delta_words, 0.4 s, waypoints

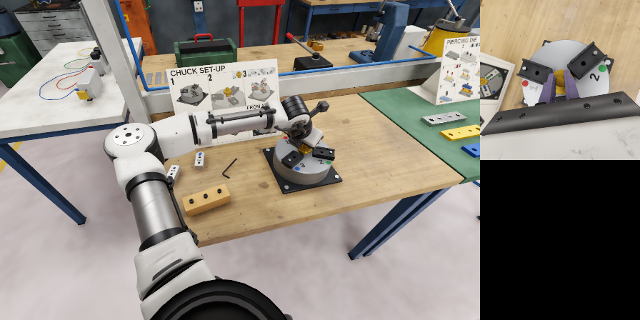R 224 469 533, 42 80 42, 70 1 -71, 17. Base. Head -14 46. Camera 578, 0 72 70, 100 0 0

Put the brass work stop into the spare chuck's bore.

R down 9 near 1 tipaway 0 close 17 B500500500
